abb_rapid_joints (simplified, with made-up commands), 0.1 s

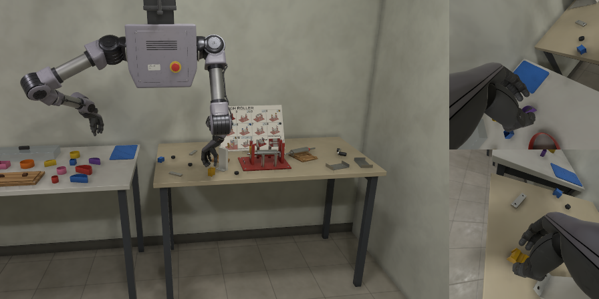R joints -33 2 114 26 -73 -60, 183 -217 69, -19 -12 -97, 52 83 -21, 34, tips 15 22 125, 23 71 125, 5 71 125, -13 71 122, -33 72 109. L joints -46 62 126 25 -32 26, 318 385 231, 1 0 -100, -94 34 -1, 31, tips 15 -24 124, 23 -70 125, 5 -70 125, -13 -70 121, -33 -71 109. Torso joints 683. Base. Camera -1666 -58 822, 93 -12 -34, -13 -99 0
T_ROB_R: MoveAbsJ [-32.5,2.0,114.3,26.5,-73.2,-60.2], v10, fine, tool0;
T_ROB_R: g_MoveTo 33.9;
T_ROB_R: Set_thumb [14.7,22.4,124.6];
T_ROB_R: Set_index [22.7,71.4,125.4];
T_ROB_R: Set_middle [5.0,71.3,125.3];
T_ROB_R: Set_ring [-13.0,71.3,121.6];
T_ROB_R: Set_little [-33.3,71.8,109.5];
T_ROB_L: MoveAbsJ [-45.7,61.5,125.9,24.9,-32.1,25.6], v10, fine, tool0;
T_ROB_L: g_MoveTo 30.9;
T_ROB_L: Set_thumb [14.7,-24.0,124.2];
T_ROB_L: Set_index [22.5,-69.9,125.4];
T_ROB_L: Set_middle [5.0,-69.9,125.2];
T_ROB_L: Set_ring [-12.9,-70.2,121.4];
T_ROB_L: Set_little [-33.1,-71.1,109.4];
Set_torso [682.5];
Set_base [0.0,0.0,0.0];

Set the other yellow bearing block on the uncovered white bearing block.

T_ROB_R: MoveAbsJ [-32.3,1.9,113.5,26.5,-72.7,-60.6], v40, fine, tool0;
T_ROB_R: g_MoveTo 34.1;
T_ROB_R: Set_thumb [14.6,22.5,124.6];
T_ROB_R: Set_index [23.1,71.4,125.4];
T_ROB_R: Set_ring [-13.2,70.5,121.6];
T_ROB_R: Set_little [-33.3,71.4,109.4];
T_ROB_L: MoveAbsJ [-45.7,61.6,125.9,24.8,-32.1,25.7], v10, fine, tool0;
T_ROB_L: g_MoveTo 31.0;
T_ROB_L: Set_thumb [14.6,-24.1,124.2];
T_ROB_L: Set_index [22.2,-69.9,125.4];
T_ROB_L: Set_middle [5.0,-69.4,125.2];
T_ROB_L: Set_ring [-12.4,-70.3,121.4];
T_ROB_L: Set_little [-32.9,-71.3,109.4];
Set_base [0.1,-0.2,0.0];
